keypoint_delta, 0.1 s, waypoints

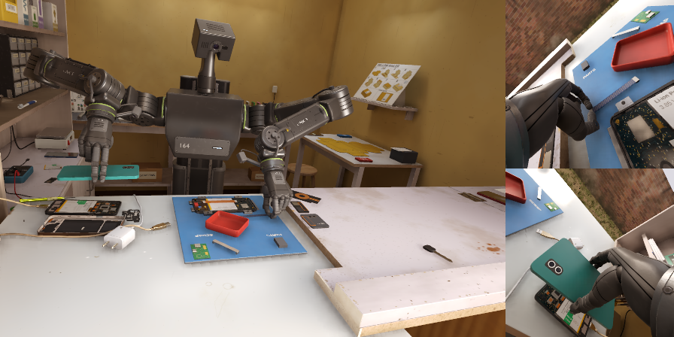R -318 273 699, -8 100 -3, 30 -1 -95, 72, tips 13 -3 105, 20 82 105, 5 82 106, -9 36 47, -19 35 43. L 87 370 755, -4 100 -2, -40 0 92, 0, tips 15 -30 90, 16 -48 92, 5 -38 52, -8 -36 47, -18 -35 43. Base. Camera 375, 4 31 95, 99 -12 0

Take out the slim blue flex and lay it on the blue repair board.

R500500499505500488497501517t502535499i499482501m499483499r500500500l501499500 L500499499500500506503500497t500503500i499498500m500501505r500500503l500500502 B500500500
